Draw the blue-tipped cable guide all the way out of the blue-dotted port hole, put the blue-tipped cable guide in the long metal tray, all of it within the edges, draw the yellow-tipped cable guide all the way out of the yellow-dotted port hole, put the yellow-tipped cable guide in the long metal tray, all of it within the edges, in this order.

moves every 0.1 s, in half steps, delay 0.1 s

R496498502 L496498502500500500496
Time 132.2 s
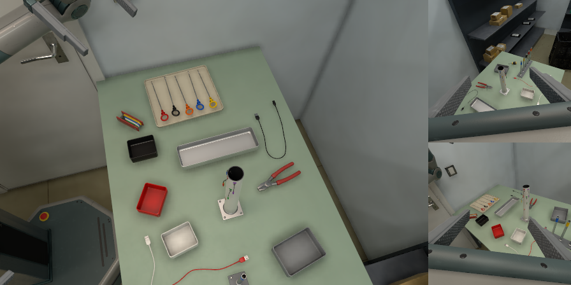C562 R429647255539541582579531447128e382695169 L448614374570549448441499419128e392653453

L502508498502500502500
L508520495505500506488
R498498502 L523546484511502513500
L538570475518504522484
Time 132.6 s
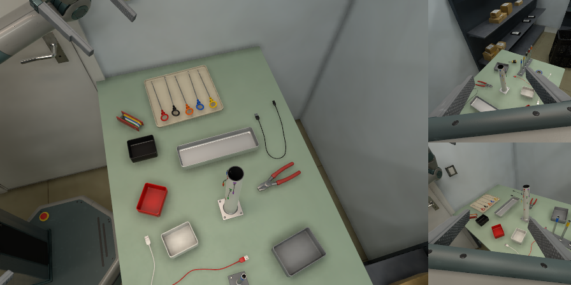C562 R428647255539541582579531447128e382696169 L449616374569552449441500419112e392653453

L553592466522504528500
L561604463523504530485e527492468
L566608462522504528500e527494466
L565608464522504526484e534502457
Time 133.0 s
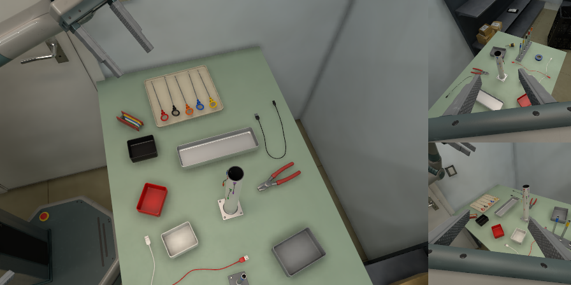C562 R429647254539541582579531447128e382695169 L461635367556570456439500421081e398652446

L566608462518504522500
L568608460516504519484
L570608460515502517500
L570606460513502513486
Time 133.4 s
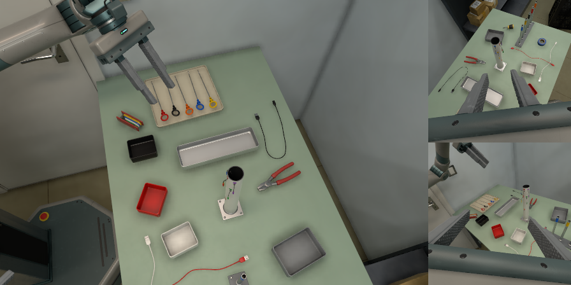C562 R429647255539541582579531447128e382695169 L473654360544582463437499423049e405655436

L570604460509504511500
L570602458505504506497
L572604458502504502500
L572604456500504498500
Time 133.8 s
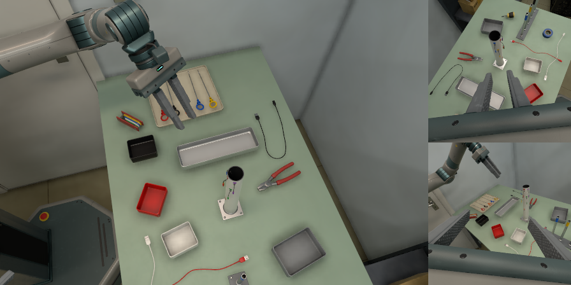C562 R429647255539541582579531447128e382695169 L486673352538586466435499424032e411662427

L570600456497504494500
L564594453493504489500
L554578461491502487500
L539558471493502489500
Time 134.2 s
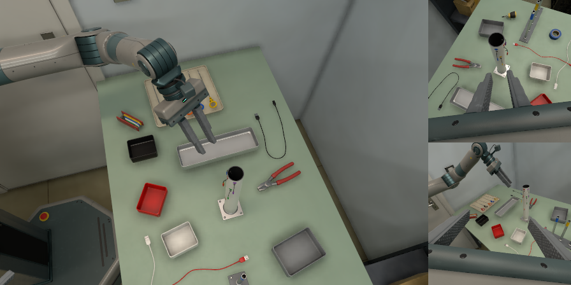C562 R429647255539541582579531447128e382695169 L498690344540583462432499426032e413672420

L523532484495500492500
L509514493
hold
hold
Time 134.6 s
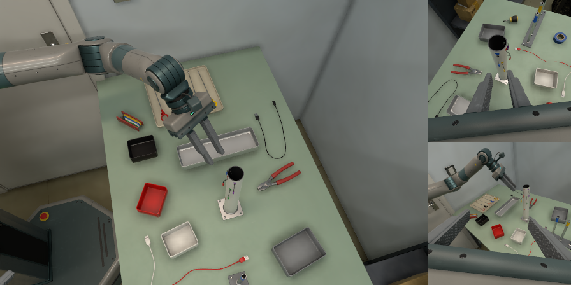C562 R429647255539541582579531447128e382695169 L501695342543581461432500426032e413675419

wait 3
L496496502
L494496503
hold
L496496502
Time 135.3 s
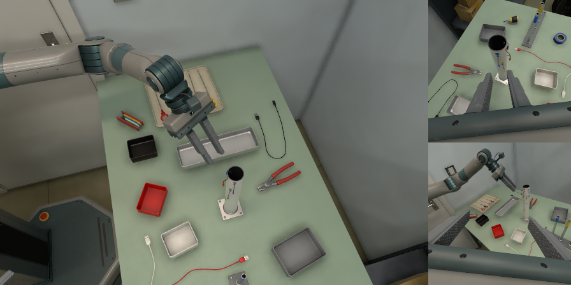C562 R429647255539541582579531447128e382695169 L501695342543581460433500426032e413676419

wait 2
L502504498
L507514493500502498494
L515528485
L522538480
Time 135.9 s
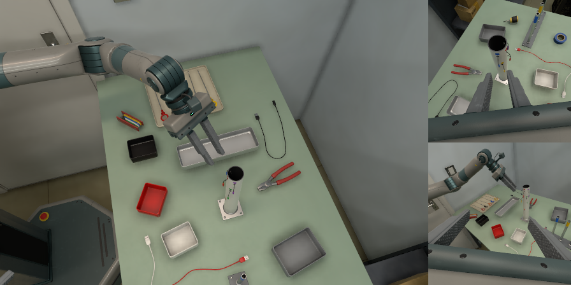C562 R429647255539541582579531447128e382695169 L502696341543581460432500427026e413677418

L524544476
L524544478
L518536481
L513526489498500500497
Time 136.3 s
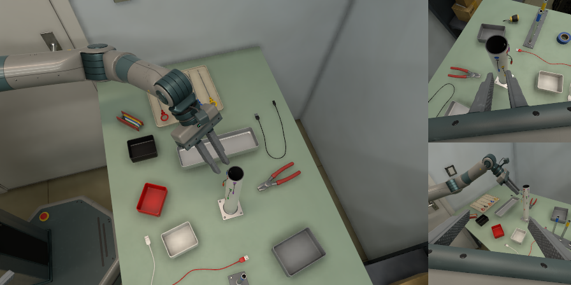C562 R429647255539541582579531447128e382695169 L506703337543581460432500427026e414679414

L506514495498500500497
hold
L498498500
L496496500500500500477
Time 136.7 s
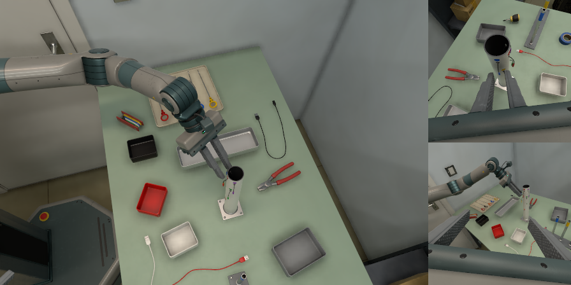C562 R429647255539541582579531447128e382695169 L508707336543581459432500427023e415680412

hold
hold
L498498502
hold
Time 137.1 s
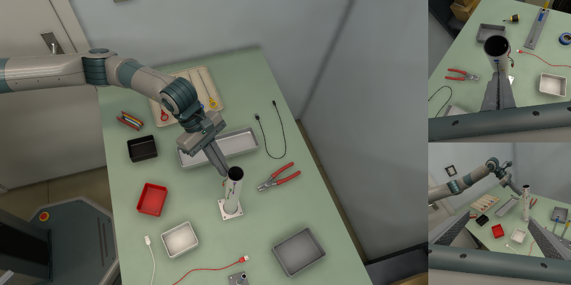C562 R429647255539541582579531447128e382695169 L508706336543581460432500427002e415680412

hold
hold
L493484507500496498500e502500498
L491468511500494498500e504492500
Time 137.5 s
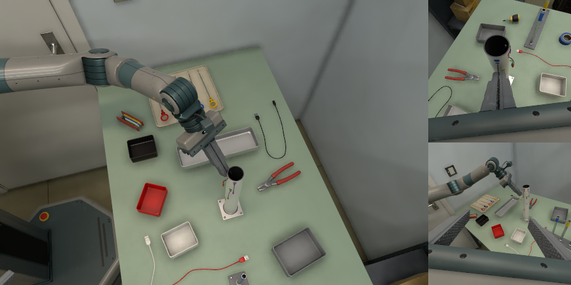C562 R429647255539541582579531447128e382695169 L508707336543581460432500427002e415680412

L488446517500492500500
L486430521502490500500
L482424523502490500500
L480422522502488500500
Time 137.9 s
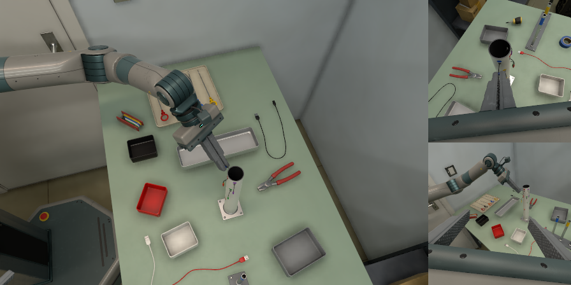C562 R429647255539541582579531447128e382695168 L506698338545581462436500423002e415675414

L480422524500488502500
L480420526500488502500
L477416530500488502500
L473412530500488500500
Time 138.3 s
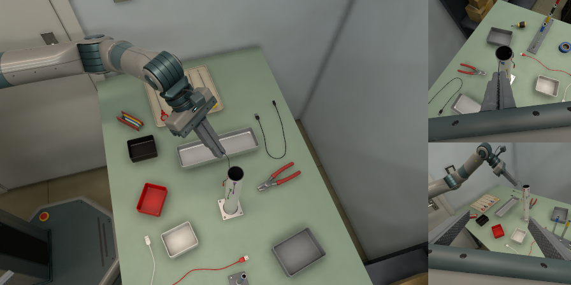C562 R429647255539541582579531447128e382695168 L504686342547581466441500419002e415670416

L471408534500488500500
L469406535500486500500
L469404537500486500500
L467406537500486502500
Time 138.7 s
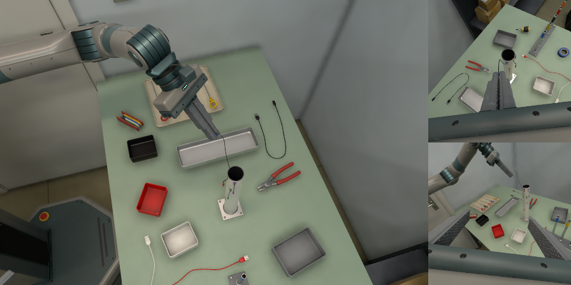C562 R429647255539541582579531447128e382695169 L499668348550581470448500415002e414658420

L465408537500486502500e495446508
L465408537502486502500e494444505
L467408537502486500500e492444505
L469412537502488500500
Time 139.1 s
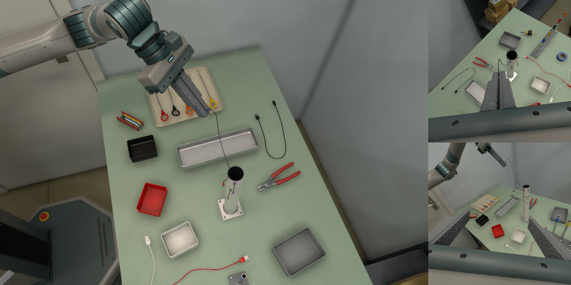C562 R429647255539541582579531447128e382695169 L493652354552582474456500410002e413648422

L473426532500490500500
L478444522500492500500
L487468513
hold
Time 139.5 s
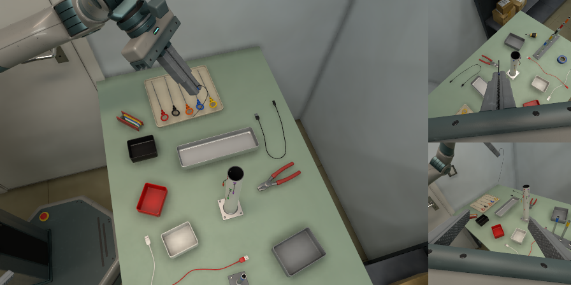C562 R428647255539541582579531447128e382695168 L489640359553582478461500408002e411640423

hold
L496498502
hold
hold
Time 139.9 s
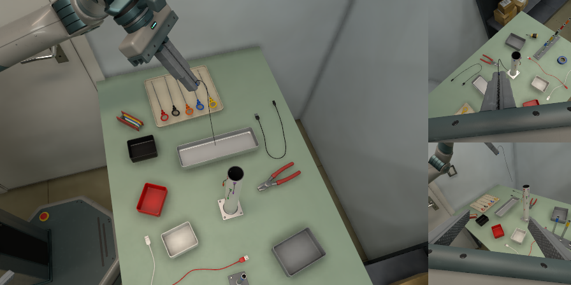C562 R429647255539541582579531447128e382695168 L489639359553582478461500408002e411640423

hold
hold
hold
hold
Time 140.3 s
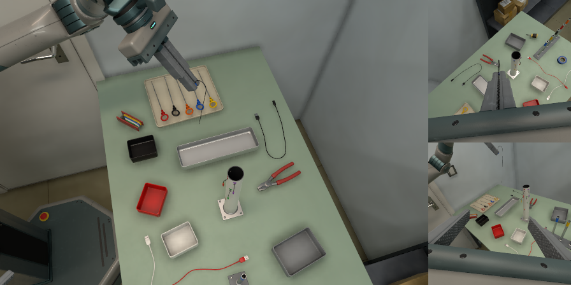C562 R429647255539541582579531447128e382695168 L489639359553582478461501408002e411640423

L496506504500498500500
L492514505500494500500e495502512
L489528509500490500500e490504523
L485540513500486500500e487510529
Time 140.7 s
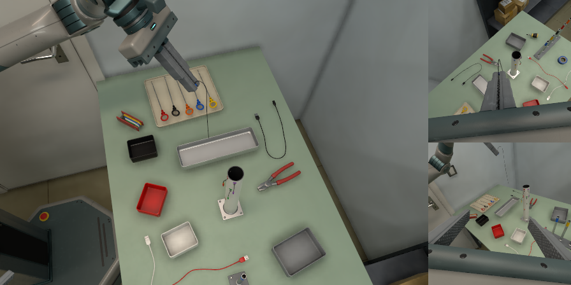C562 R429647255539541582579531447128e382695168 L488641360554582479463501407002e410640425

L481556516500484502500e489528529
L476570520500480502500e492542527
L474584524500474502500e494556526
L470598525500470502500e492562527
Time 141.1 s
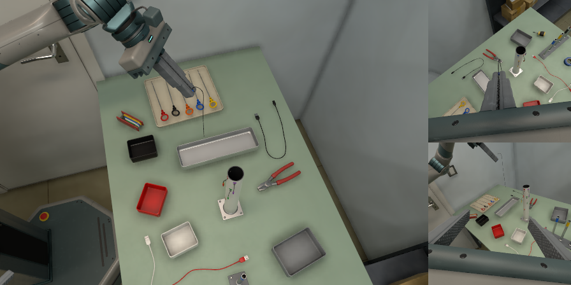C562 R429647255539541582579531447128e382695168 L486652362555582485473500404002e408646430

L466608527502468502500e490560527
L463612529502468500500e481542536
L463616531500466500500e481544534
L463616531500466500500e484552527
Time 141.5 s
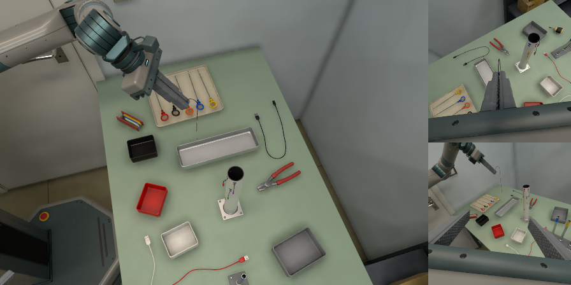C562 R429647255539541582579531447128e382695168 L480671367557582497493501400002e405655436

L463614531498466502500e489562515
L466610527500468500500
L468596525500472500500e489550511
L470586521500476500500e489528513
